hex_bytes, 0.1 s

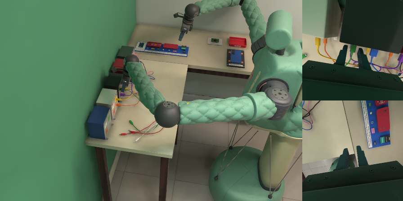R 208 1165 1872, -26 96 5, 19 0 98, 23. L -152 1273 1477, -26 96 5, 19 0 98, 29. Base. Camera 1366, 1 68 73, 100 -1 0

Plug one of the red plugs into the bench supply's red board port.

800800800800800800CAA8068017CF800800800BD37FC800801
